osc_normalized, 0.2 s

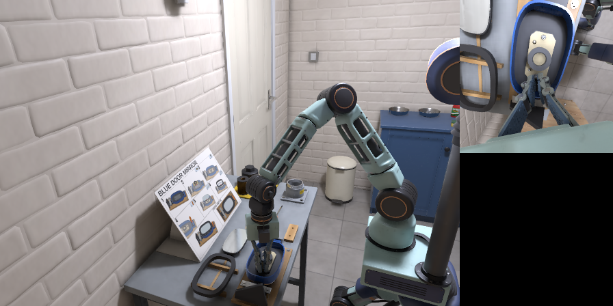R 386 239 868, 0 1 -100, -88 -48 0, 7. Base. Camera 107 967 1601, 42 -82 -40, -90 -43 -6

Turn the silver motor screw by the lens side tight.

[0.013, 0.004, 0.000, 0.001, 0.002, -0.259, 1.00, 0.000, 0.000, 0.000]
